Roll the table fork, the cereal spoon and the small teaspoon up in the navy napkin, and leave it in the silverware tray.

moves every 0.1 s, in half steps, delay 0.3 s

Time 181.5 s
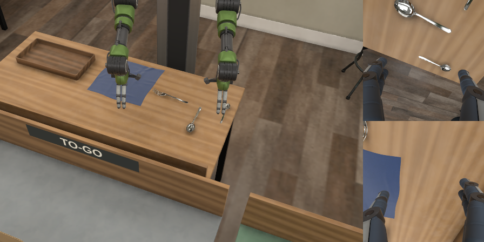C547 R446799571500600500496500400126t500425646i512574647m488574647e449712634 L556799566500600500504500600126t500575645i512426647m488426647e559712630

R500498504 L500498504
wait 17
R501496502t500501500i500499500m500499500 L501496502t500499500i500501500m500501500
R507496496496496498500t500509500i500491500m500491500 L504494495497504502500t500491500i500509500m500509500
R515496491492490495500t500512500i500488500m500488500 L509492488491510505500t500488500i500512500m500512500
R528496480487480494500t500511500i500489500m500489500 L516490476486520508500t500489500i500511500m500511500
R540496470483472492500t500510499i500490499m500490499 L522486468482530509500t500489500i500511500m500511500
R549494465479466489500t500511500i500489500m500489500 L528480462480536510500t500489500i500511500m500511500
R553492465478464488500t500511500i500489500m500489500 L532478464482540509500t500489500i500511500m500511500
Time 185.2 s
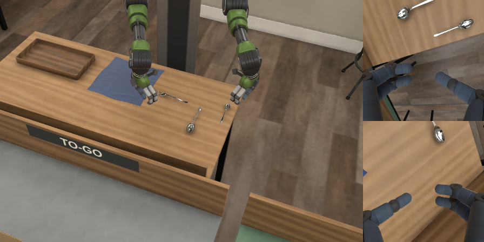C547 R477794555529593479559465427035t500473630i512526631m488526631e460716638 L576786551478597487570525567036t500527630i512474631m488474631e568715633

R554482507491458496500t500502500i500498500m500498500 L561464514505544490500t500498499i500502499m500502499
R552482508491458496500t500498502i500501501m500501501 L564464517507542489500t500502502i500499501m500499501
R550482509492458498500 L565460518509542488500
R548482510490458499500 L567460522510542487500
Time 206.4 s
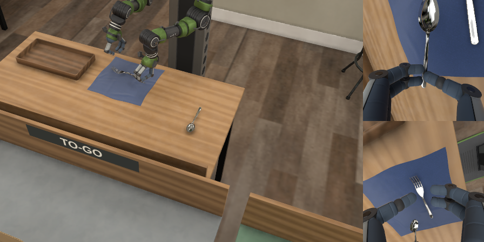C547 R426810661501600499562500579022t500480629i512519630m488519630e458778756 L462819616460584463562555556000t500509629i512493631m488492631e533770689

R419490576501538502500 L472522579522472491500
R436492561501530502500 L481536549530484488500
R456494542501522502500 L492546523535492486500
R478496524 L498546505534498488500
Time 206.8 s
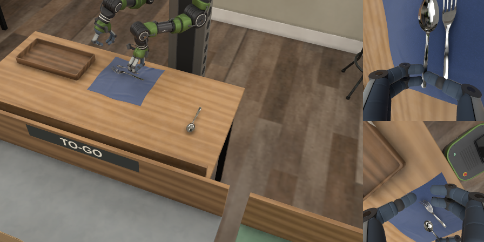C547 R410808675501600499580500560022t500480629i512519630m488519630e460778761 L452820634470588463547548575000t500509629i512493631m488492631e529770694

L502538499527500491500
L504526498519500494500
L503516501511500495500
L503508501506500498500
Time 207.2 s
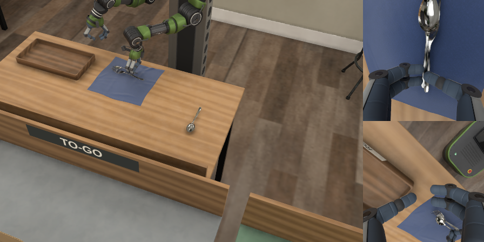C547 R399807686500600499589500545022t500480629i512519630m488519630e461778762 L449827643481595477542529586000t500509629i512493631m488492631e522766689

hold
hold
hold
hold
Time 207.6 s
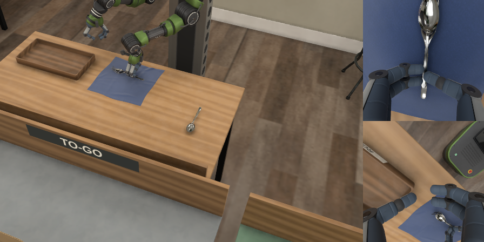C547 R398807686500600500590500544022t500480629i512519630m488519630e461778762 L449832643485598488543518589000t500509629i512493631m488492631e519763685

Lt500495497
Lt500500498i500500498m500500498
Lt500508500i500492499m500492499
Lt500513501i500487500m500487500
Lt500514502i500487501m500487501
Lt500508501
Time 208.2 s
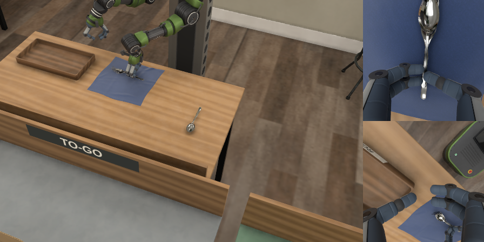C547 R398807686500600500590500544022t500480629i512519630m488519630e461778762 L449832643485598488543517589000t500508629i512492631m488492631e519763685

Li500496500
Lt500501500
L501496502
L501490502496500502500
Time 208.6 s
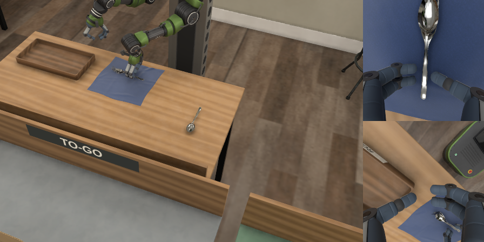C547 R398807686500600500590500544022t500480629i512519630m488519630e461778762 L449832643485598488543517589025t500522629i512480631m488480631e519763685

L501482502491500506500
L503466503480502510500
L505452502472502516500
L508444493465506521500
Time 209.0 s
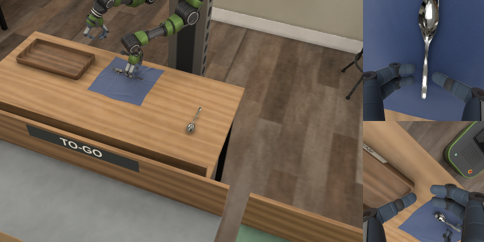C547 R398807686500600500590500544022t500480629i512519630m488519630e461778762 L449832643484598488543518589027t500523629i512479631m488478631e519763685

L512448476465510521500
L518460449469520515500
L524470426473528509500
L530478410476536505500
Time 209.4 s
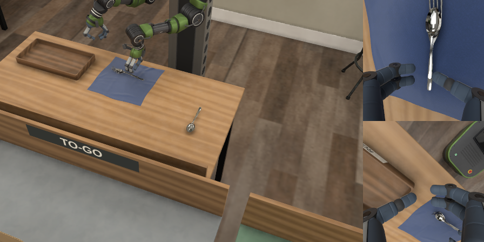C547 R398807686500600500590500544022t500480629i512519630m488519630e461778762 L449824642476593474542534584027t500523629i512479631m488478631e526768692

L537482405477538503500
L544484406478538498500
L550484411479538496500
L557486416479538491500
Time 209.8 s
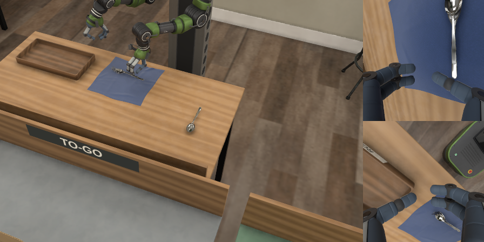C547 R398807686500600500590500544022t500480629i512519630m488519630e461778762 L453818628462585463553553567027t500523629i512479631m488478631e531770692

L561486421480538489500
L567488425481538486500
L571488430483538485500
L578490436486538482500
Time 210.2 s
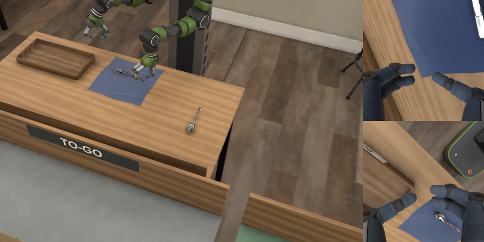C547 R398807686500600500590500544022t500480629i512519630m488519630e461778762 L460815613456581462566558548027t500523629i512479631m488478631e533770688

L582490441489538479500
L588490445490536476500
L593492447491536473500
L597492452493534473500
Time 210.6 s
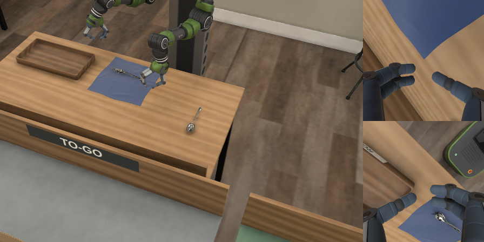C547 R398807686500600500590500544022t500480629i512519630m488519630e461778762 L474813599455582465581554521027t500523629i512479631m488478631e536769684

L599492457497534471500
L603492462499532470500
L607492467500532468500
L612490472503530466500
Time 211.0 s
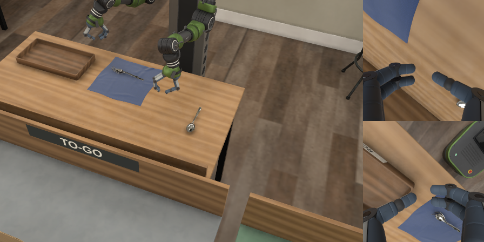C547 R399807686500600500590500544022t500480629i512519630m488519630e461778762 L491812589461587471591541500027t500523629i512479631m488478631e539769680

L613488475506528467500
L613488480508528467500
L610490483511526468500
L590490487508520473500
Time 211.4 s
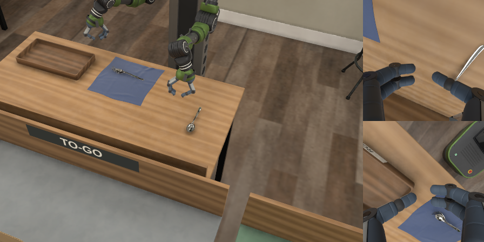C547 R399807686500600500590500544022t500480629i512519630m488519630e461778762 L511811583474594479596522481027t500523629i512479631m488478631e543768677

L565492491505514481500
L535494496502508488500
hold
hold
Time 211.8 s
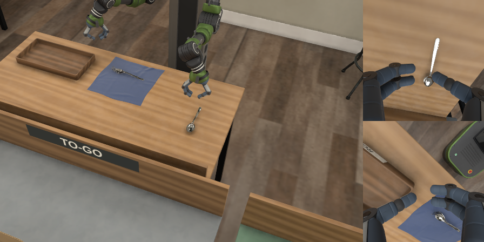C547 R399807686500600500590500544022t500480629i512519630m488519630e461778762 L529810580489599487594507468027t500523629i512479631m488478631e546767674

L501500502
hold
L501502502
L503512501
L503530501
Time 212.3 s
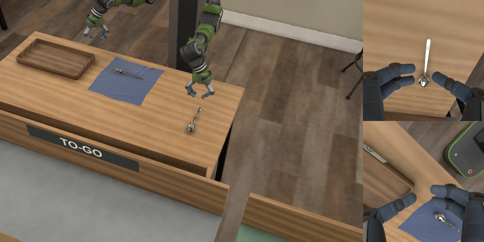C547 R399807686500600500590500544022t500480629i512519630m488519630e461778762 L533809580492599488594503466027t500523629i512479631m488478631e547767674

L506562500
L508588499
L511598500
L509592501
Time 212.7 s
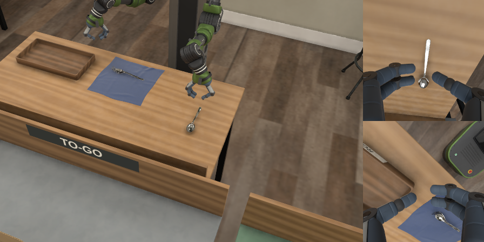C547 R399807686500600500590500544022t500480629i512519630m488519630e461778762 L533811580492599488594503466027t500523629i512479631m488478631e547767674

L507572501
L503550501
L501528502
L501514502500498500500
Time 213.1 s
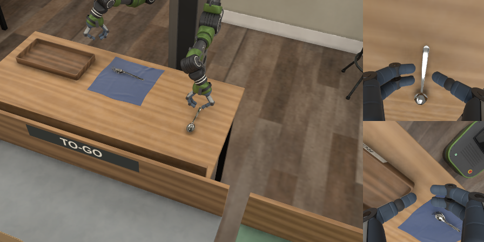C547 R399807686500600500590500544022t500480629i512519630m488519630e461778762 L534828579492599488594503466027t500523629i512479631m488478631e548768675

hold
L501504502
hold
hold
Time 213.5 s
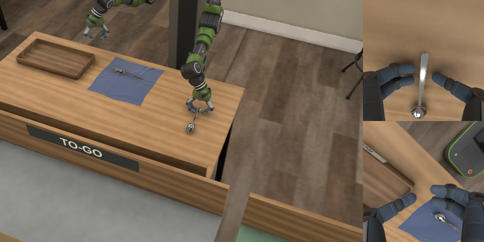C547 R399807686500600500590500544022t500480629i512519630m488519630e461778762 L535835579492599488594503466027t500522629i512479631m488478631e548767674

Lt500496501i500505500m500505500
hold
Li500505500m500505500
Lt500496501i500505500m500505500
Lt500496501i500505500m500505500
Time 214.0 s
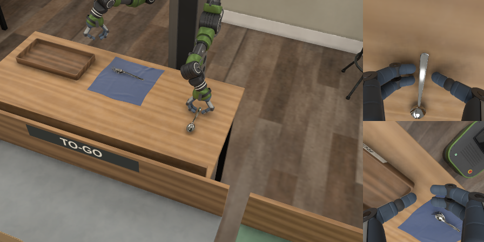C547 R399807686500600500590500544022t500480629i512519630m488519630e461778762 L535835579492599488594503467024t500521629i512480631m488480631e547767674

Lt500496501i500505500m500505500
Lt500496501i500505500m500505500
Lt500496501i500505500m500505500
Lt500496501i500505500m500505500
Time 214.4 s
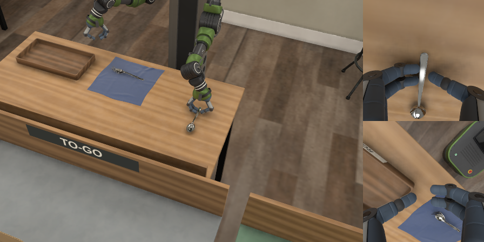C547 R399807686500600500590500544022t500480629i512519630m488519630e461778762 L535835579492599488594503466013t500516629i512486631m488486631e547767674

Lt500496501i500505500m500505500
Lt500500499i500501499m500501499
Lt500498498i500502498m500502498
hold
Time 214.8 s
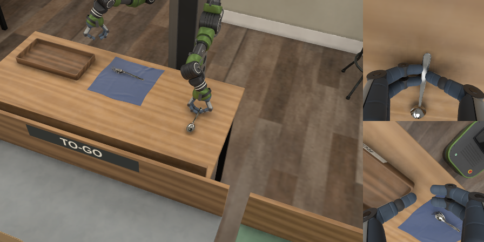C547 R399807686500600500590500544022t500480629i512519630m488519630e461778762 L535835579492599488594503466004t500512629i512491631m488490631e547767674

Lt500497499i500503499m500503499
L501500502m500503499
L501496502
L501488502
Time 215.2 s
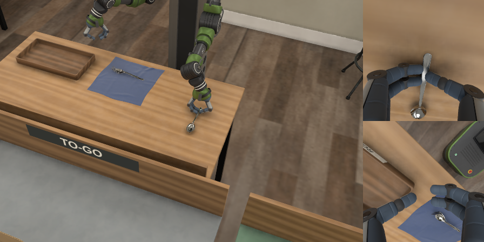C547 R399807686500600500590500544022t500480629i512519630m488519630e461778762 L534835579492599488594503466003t500511628i512491630m488491630e547767674

L501480502
L501460502
L501440502
L493424509500504500500
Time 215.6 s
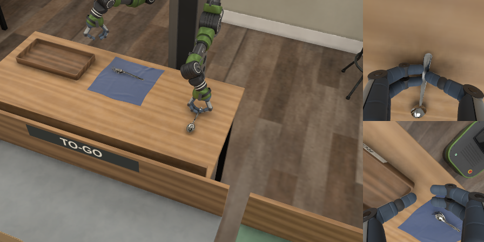C547 R399807686500600500590500544022t500480629i512519630m488519630e461778762 L534834579492599488594503466002t500511629i512492630m488492631e547767674

L480420519500510500500
L463436532500522500500
L448460543498532501500
L437482552498540501500
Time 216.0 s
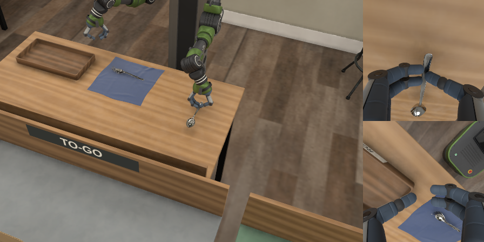C547 R399807686500600500590500544022t500480629i512519630m488519630e461778762 L534824580492599488594503465002t500511629i512492630m488492631e548768675

L431494558498542501500
L429498559500544500500
L427498560500544500500
L426498558498544501500
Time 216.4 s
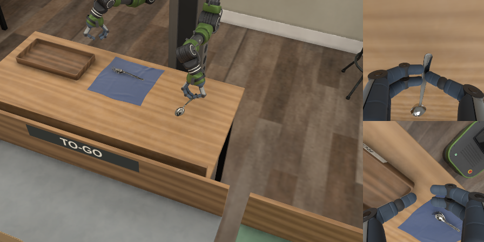C547 R399807686500600500590500544022t500480629i512519630m488519630e461778762 L526817586490599489587503450002t500511629i512492630m488492631e547771681

L427500560498542501500
L427500560498542501500
L427498560500544500500
L429498559500544500500
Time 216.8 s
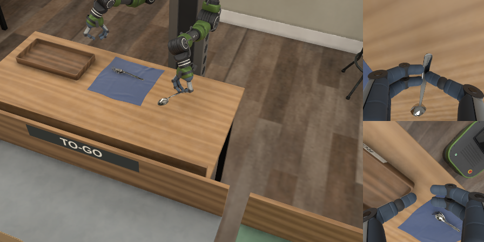C547 R399807686500600500590500544022t500480629i512519630m488519630e461778762 L513817596488599492570502429002t500511629i512492630m488492631e547773690

L429498559500544500500
L429498559498542501500
L427500560498542501500
L426498558499544503500
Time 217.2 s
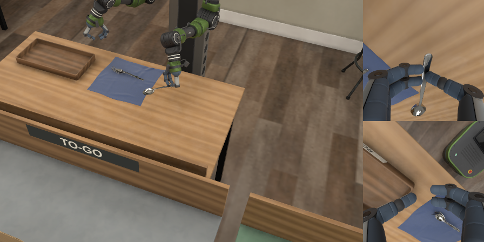C547 R399807686500600500590500544022t500480629i512519630m488519630e461778762 L498817608487599495545502411002t500511629i512492630m488492631e547775696

L429498559501544502500
L429498559501544502500
L429500559500542500500
L428500557498542501500
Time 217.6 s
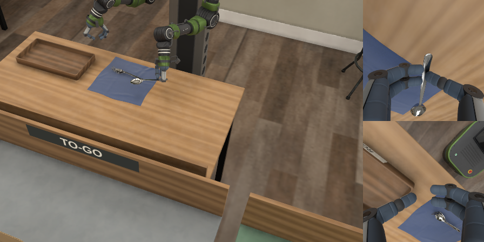C547 R399807686500600500590500544022t500480629i512519630m488519630e461778762 L486817618486599497524501403002t500511629i512492630m488492631e546776700

L427500560498544501500
L432500556499544503500
L437504552501544502500
L448524543500536500500
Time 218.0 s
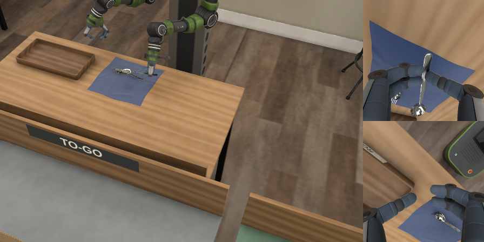C547 R398807686500600500590500544022t500480629i512519630m488519630e461778762 L471817629486599501493500400002t500511629i512492630m488492631e545776702

L458552534500524500500
L473570524501512502500
L486566514
L498548505
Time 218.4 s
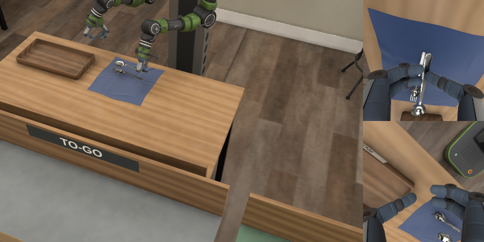C547 R398807686500600500590500544022t500480629i512519630m488519630e461778762 L460820638487599504469500405002t500511629i512492630m488492631e542776703

L501530502
L503514501498500501500
L503506501
hold
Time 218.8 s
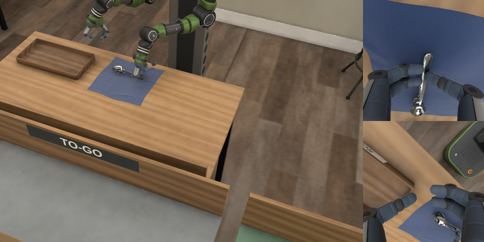C547 R398807686500600500590500544022t500480629i512519630m488519630e461778762 L457831640487599505465501406002t500511629i512492630m488492631e542776703

hold
hold
hold
hold
Lt500498499i500501499m500501499
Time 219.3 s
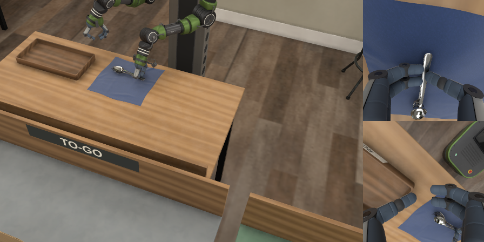C547 R398807686500600500590500544022t500480629i512519630m488519630e461778762 L457832640487599505465500406002t500511629i512492631m488492630e542776703

Lt500503500i500496500m500496500
Lt500508501i500490500m500490500
Lt500510501i500489500m500489500
hold
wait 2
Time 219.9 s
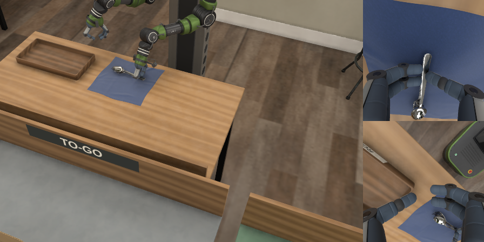C547 R398807686500600500590500544022t500480629i512519630m488519630e461778762 L457832640487599505465500406007t500513629i512489630m488489630e542776703

hold
L501494502
L501488502
L501466502
L503436501
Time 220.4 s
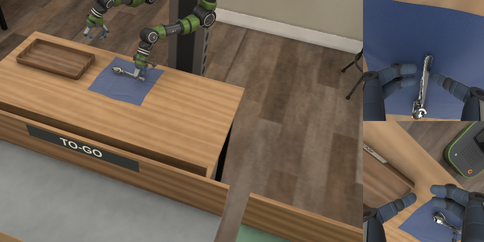C547 R398807686500600500590500544022t500480629i512519630m488519630e461778762 L457832640487599505465500406023t500521630i512481631m488481630e542776703

L521418498500498500500
L553424493501492497500
L587448490500486496500
L612472489500482494500
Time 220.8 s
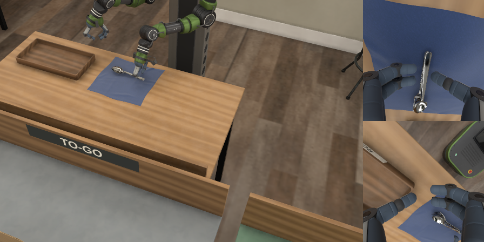C547 R398807686500600500590500544022t500480629i512519630m488519630e461778762 L457827640487599505465500406023t500521630i512481631m488481630e542776703

L622490487500480494500
L626498485499480492500
L626500485499480492500
L626498485499480492500
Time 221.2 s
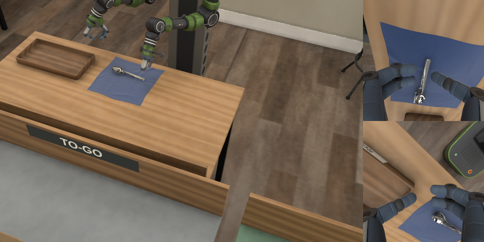C547 R398807686500600500590500544022t500480629i512519630m488519630e461778762 L470816639488599504472500404023t500521630i512481631m488481630e548777706

L627498487499480492500
L627500487499480492500
L626500485499480492500
L626500485499480492500
